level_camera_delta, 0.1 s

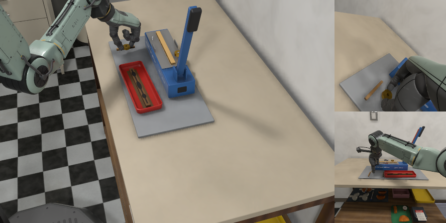R -155 786 1170, 0 100 0, 86 0 51, 9, tips 20 35 148, 21 76 150, 8 52 81, -13 49 72. Camera 838, -1 69 72, 100 1 0

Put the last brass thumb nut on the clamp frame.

R500482500500500500491t501511497i502489497m500500497r500501497
